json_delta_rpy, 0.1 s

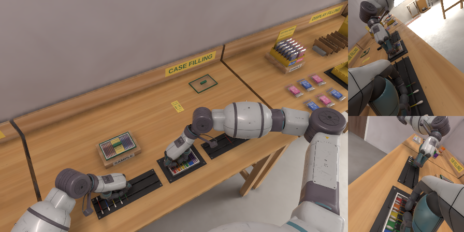R 627 -163 11, -2 0 -100, 12 99 0, 0, tips 24 45 133, 27 72 135, 9 54 90. L 628 116 11, -1 0 -100, -5 100 0, 0, tips 24 -50 133, 28 -66 135, 8 -54 88. Base. Camera 200 160 1025, 51 -35 -79, -53 -85 3

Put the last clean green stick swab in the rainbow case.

{"left": {"index": {"index_x": 0.0, "index_y": 0.9, "index_z": -0.7}, "middle": {"middle_x": 0.0, "middle_y": -0.1, "middle_z": -1.3}}}
